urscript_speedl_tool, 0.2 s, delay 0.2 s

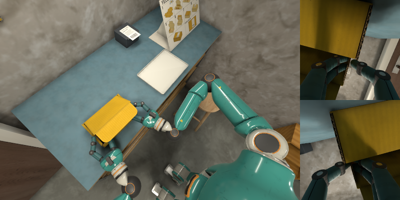R -27 615 252, -84 7 55, -55 -17 -82, 0, tips 0 -6 143, 12 6 144, -12 10 146. L -160 607 101, -66 5 75, -73 18 -66, 4, tips 0 10 143, 12 -10 145, -12 -14 146. Base. Camera 1552, 10 90 42, 99 -11 0

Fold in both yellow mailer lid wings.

speedl(in_tool([0.000, 0.000, 0.000, 0.00, 0.00, 0.00]), a=5) # right
rq_move(255) # right
set_thumb([0.000, 0.000, 0.000]) # right
set_index([0.000, 0.000, 0.000]) # right
set_middle([0.000, 0.000, 0.000]) # right
speedl(in_tool([-0.001, 0.002, -0.018, 0.00, 0.00, 0.00]), a=5) # left
rq_move(227) # left
set_thumb([0.000, 0.031, 0.009]) # left
set_index([0.000, -0.028, 0.006]) # left
set_middle([0.000, -0.013, 0.003]) # left
set_base([0.000, 0.000, 0.00])
